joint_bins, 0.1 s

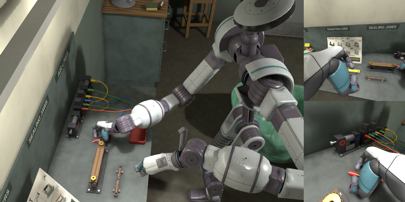R joints 36 3 -38 83 -23 -88 109, 757 -6 -2, 40 19 -90, 41 -91 0, 11, tips 25 36 132, 26 81 135, 9 54 93. L joints 108 100 -100 128 75 -46 57, 521 434 336, 12 -42 -90, -96 -26 0, 11, tips 24 -36 133, 26 -80 135, 9 -55 93. Torso joints 554. Base. Camera 653 1235 1464, -11 -72 -68, -99 10 5

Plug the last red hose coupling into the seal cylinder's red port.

128 128 128 128 128 128 128 20 128 130 129 128 126 128 128 128 128 128 128 128 128 128 128 128 25 128 128 128 128 128 128 128 128 128 128 128 128 128
